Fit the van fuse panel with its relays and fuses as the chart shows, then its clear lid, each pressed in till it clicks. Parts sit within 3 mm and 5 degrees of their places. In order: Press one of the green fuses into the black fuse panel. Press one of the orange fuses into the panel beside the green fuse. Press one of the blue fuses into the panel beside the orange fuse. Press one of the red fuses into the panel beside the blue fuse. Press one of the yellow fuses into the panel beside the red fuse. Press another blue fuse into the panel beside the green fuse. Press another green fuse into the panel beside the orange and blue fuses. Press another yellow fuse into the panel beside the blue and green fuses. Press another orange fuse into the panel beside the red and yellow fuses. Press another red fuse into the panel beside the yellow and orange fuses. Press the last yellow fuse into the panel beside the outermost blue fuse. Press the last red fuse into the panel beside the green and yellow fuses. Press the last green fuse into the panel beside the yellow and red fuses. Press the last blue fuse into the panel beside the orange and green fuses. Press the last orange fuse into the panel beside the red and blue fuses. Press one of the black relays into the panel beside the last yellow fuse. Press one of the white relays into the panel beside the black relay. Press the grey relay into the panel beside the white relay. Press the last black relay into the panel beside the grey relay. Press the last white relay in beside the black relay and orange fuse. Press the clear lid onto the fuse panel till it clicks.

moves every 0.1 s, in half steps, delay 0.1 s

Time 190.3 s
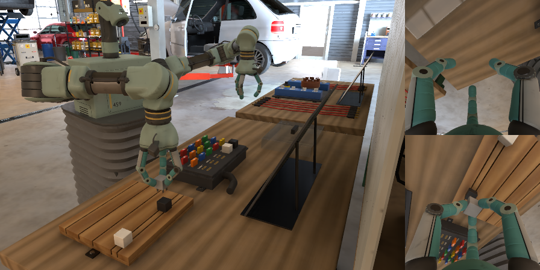C520 R480588424498600501413498549024t500482644i519510645m482510645e412529433 L548572582500600500452500412071t500543646i537478646m463478646e526534645

R570492628501500501500
R569494629503500503500
R570494628
R570496628e592508558
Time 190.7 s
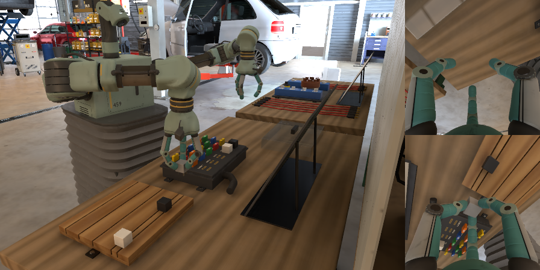C520 R491587443497600502413497548024t500482644i519510645m482510645e424528439 L548572582500600500452500412071t500543646i537478646m463478646e526534645

R570496628501500501500t500530481i458479462m542478462e589510564
R569496629
R569494629501500501500
R570494628501500501500
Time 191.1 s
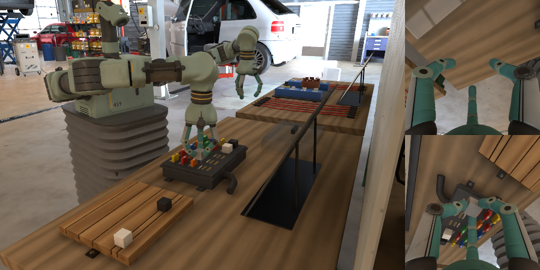C520 R503586462496600502413496548024t500482644i519510645m482510645e437529449 L548572582500600500452500412071t500543646i537478646m463478646e526534645

R566498620
R559506611501500501500
R545522588t500529482i459479463m542479463
R532536564
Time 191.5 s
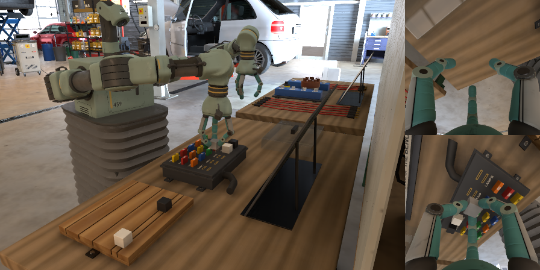C520 R514587481495600503413494548024t500482644i519510645m482510645e449530462 L548572582500600500452500412071t500543646i537478646m463478646e526534645

R517542537
R507536518
R500524506
hold
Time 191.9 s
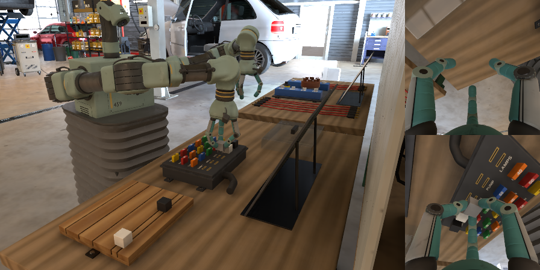C520 R517593487495600503413494548024t500482644i519510645m482511645e452534465 L548572582500600500452500412071t500543646i537478646m463478646e526534645

hold
R497498500t500528482m541479463
hold
hold
R496498501501500501500
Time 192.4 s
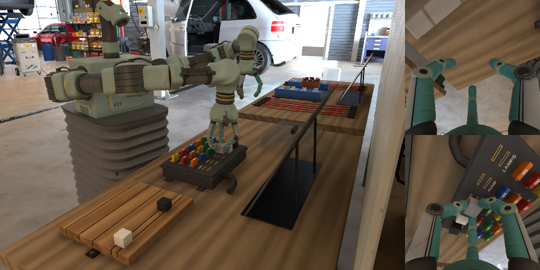C520 R517594487495600503413494548024t500482644i519510645m482511645e452535465 L548572582500600500452500412071t500543646i537478646m463478646e526534645

R496500501i458480462m542479462
R497502500501502501500
R497506500
R497510500
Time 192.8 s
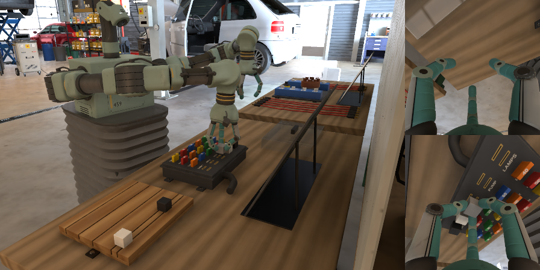C520 R518595487494600504413493549024t500482644i519510645m482511645e453535465 L548572582500600500452500412071t500543646i537478646m463478646e526534645

R494512500
R494512500
R496512499
R497512500500500500500
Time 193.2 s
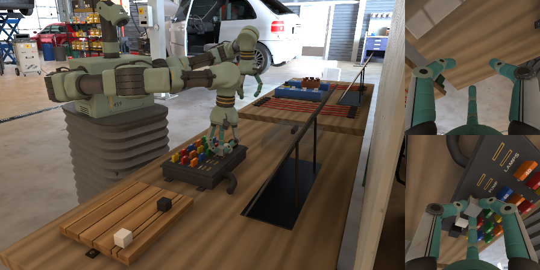C520 R517597487494600504413493549024t500482644i519510645m482511645e453536465 L548572582500600500452500412071t500543646i537478646m463478646e526534645

R497514500
R497516500
R497520500t500528483i457479461m543479460
R497520500
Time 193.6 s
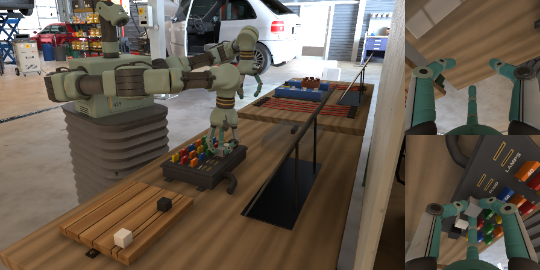C520 R517598487494600504413493549024t500482644i519510645m482511645e453537465 L548572582500600500452500412071t500543646i537478646m463478646e526534645

R497524500i456479460m543478459
R496526499
R496530499t500531479i459477462m541476462
R496532499
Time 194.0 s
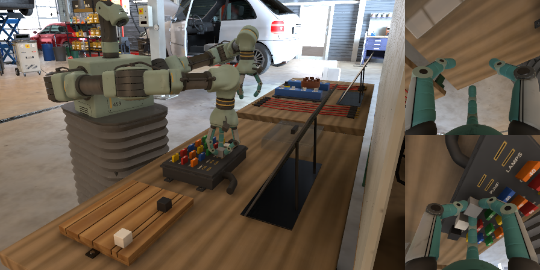C520 R517599487494600504413493549024t500483644i519510645m482511645e453538465 L547572582500600500452500412071t500543646i537478646m463478646e526534645

hold
R497526500i458477462
R497526500t500531479i458477461m541476461
Rt500531478
Rm541475460
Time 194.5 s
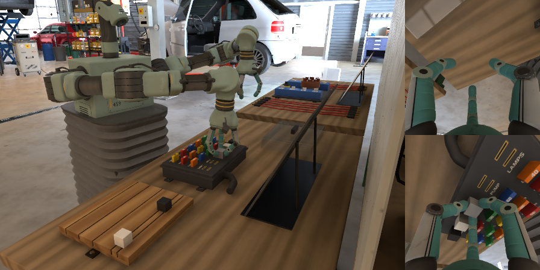C520 R517599487495600505413493549023t500483643i519509645m482511645e453539465 L547572582500600500452500412071t500543646i537478646m463478646e526534645

hold
R497524500t500525485i464481473m535479473
R497512500t500509496i486492494m514492494
R497500500t500499500i500500501m499500500
R497498500t500498500i501501500m499500500
R496496501t500497500i502502500m498501500
Ri501501499
